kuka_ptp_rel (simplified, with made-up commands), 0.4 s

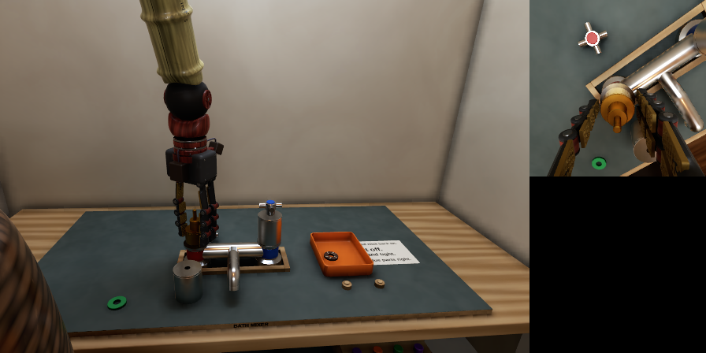R joints 7 36 40 83 0 21 -168, 583 -63 98, 0 0 -100, -33 -95 0, 54. Torso joints 418. Base. Camera -3 -287 448, 93 12 -34, 14 -99 3

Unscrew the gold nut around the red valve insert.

PTP_REL {A1 -0.12, A2 0.03, A3 -0.06, A4 -0.03, A5 -0.22, A6 0.11, A7 11.81}
